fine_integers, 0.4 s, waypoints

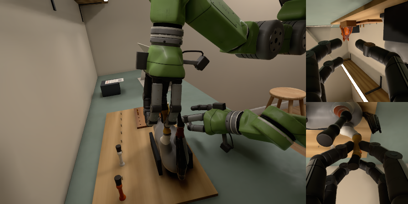R 639 -60 180, 22 2 -98, 7 100 4, 4, tips 18 -11 146, 18 10 147, -18 5 145, -18 -5 145. L 492 -208 79, 35 -91 -22, 94 34 8, 21, tips 18 4 145, 18 -33 147, -18 -33 146, -18 107 125. Base. Camera 733 260 359, -24 -89 -38, -94 31 -12
63920,-5958,17992,1045,29180,469,447,1838,-1063,14641,1842,984,14674,-1842,526,14529,-1842,-503,14526,49198,-20833,7861,11183,14920,-7960,2125,1843,433,14506,1842,-3292,14677,-1842,-3284,14649,-1842,10721,12458,0,0,0

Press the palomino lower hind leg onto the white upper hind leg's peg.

64025,-5960,17617,1049,29194,466,0,1838,513,13922,1842,-1398,13448,-1842,-1368,13469,-1842,1348,13471,49057,-20708,6580,10798,15459,-8543,2167,1843,480,14528,1842,-3299,14671,-1842,-3311,14668,-1842,10612,12567,13,-9,-2
